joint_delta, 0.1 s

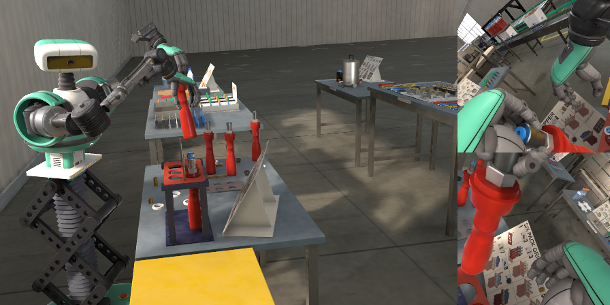R joints 99 32 -63 95 84 -81 15, 507 -12 492, 4 3 -100, 67 74 5, 38, tips 15 20 125, 21 73 126, 4 73 126, -12 74 122, -28 76 109. L joints 115 50 -63 111 -94 89 -138, 446 108 591, 18 -7 -98, -91 37 -20, 20, tips 15 -30 124, 21 -65 125, 3 -65 126, -13 -57 122, -27 -60 110. Torso joints 288. Base. Camera 977 -1678 799, -18 94 -28, 98 17 -5

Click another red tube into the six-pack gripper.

R500499500501500500501501t500500500m500500500r500500500l500500500 L473484494535482459512485t501477492i499515495m501510495r500500500 B500500500
